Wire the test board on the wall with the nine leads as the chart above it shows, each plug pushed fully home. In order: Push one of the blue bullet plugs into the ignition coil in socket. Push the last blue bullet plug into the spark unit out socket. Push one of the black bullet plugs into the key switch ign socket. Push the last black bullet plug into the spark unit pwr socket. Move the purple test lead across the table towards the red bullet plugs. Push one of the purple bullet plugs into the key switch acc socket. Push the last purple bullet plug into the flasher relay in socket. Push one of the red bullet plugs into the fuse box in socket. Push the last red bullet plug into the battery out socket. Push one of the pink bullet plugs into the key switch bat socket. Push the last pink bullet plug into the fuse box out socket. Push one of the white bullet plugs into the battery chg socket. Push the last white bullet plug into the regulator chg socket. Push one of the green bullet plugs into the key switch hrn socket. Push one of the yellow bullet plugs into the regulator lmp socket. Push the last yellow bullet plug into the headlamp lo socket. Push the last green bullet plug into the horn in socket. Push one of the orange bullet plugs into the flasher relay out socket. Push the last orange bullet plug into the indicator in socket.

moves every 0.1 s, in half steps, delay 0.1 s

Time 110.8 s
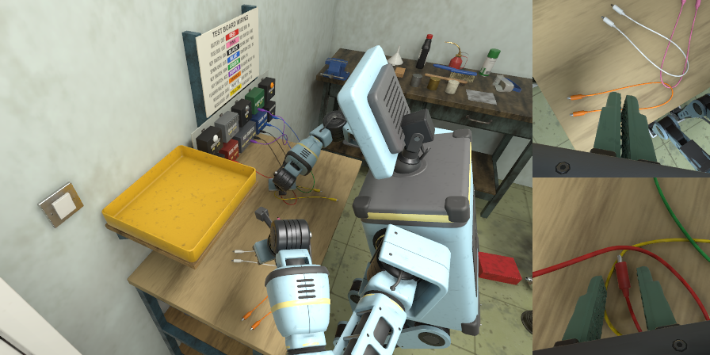C542 R516744497497579561600500506031e571670512 L503682367483590540592500539003e527659274

R500508507
hold
hold
R499500498500500500469
hold
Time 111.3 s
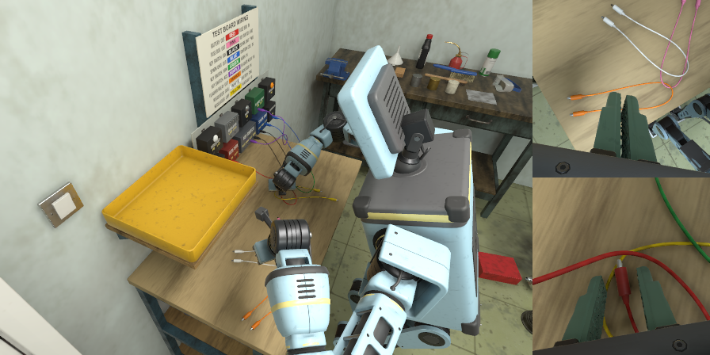C542 R516745498496579561600500506031e572671512 L503682367482590540592500539003e527659274

hold
hold
R502500499
R504500500
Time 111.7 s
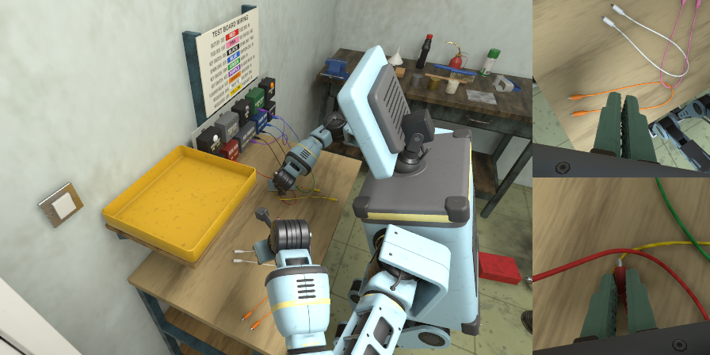C542 R516745498496579561600500506011e571671512 L503682367482590540592500539003e527659274

R506500501
R507500500
R507500500500502500510
R504500500500502500507
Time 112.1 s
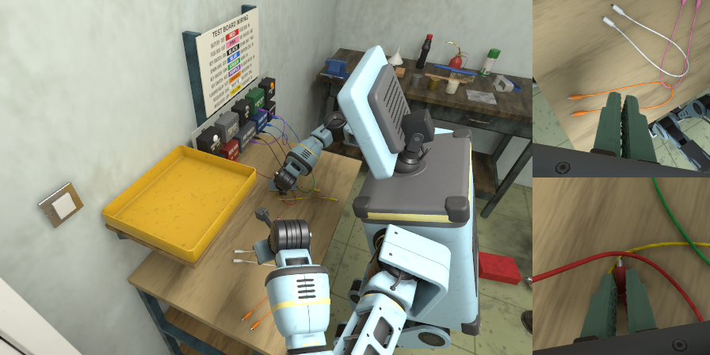C542 R517745498496579561600500506011e572671513 L503682367482590540592500539003e527659274

hold
hold
hold
hold
R497504499500502500500
